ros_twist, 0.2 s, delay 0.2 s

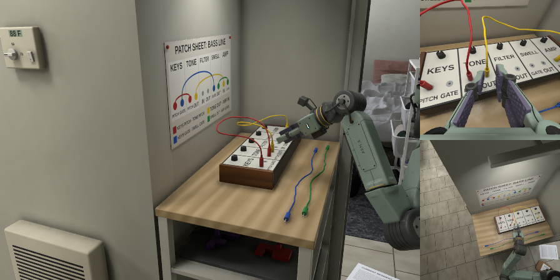R 590 243 114, 82 6 -57, 11 -99 6, 21. Base. Camera -43 1181 484, 69 -65 -32, -70 -72 -3

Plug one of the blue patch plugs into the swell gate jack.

twist: {linear: {x: 0.005, y: -0.174, z: 0.056}, angular: {x: -0.33, y: 0.90, z: 0.69}}
gripper: {position: 0.041}
cmd_vel: {linear: {x: 0.000, y: 0.000}, angular: {z: 0.00}}
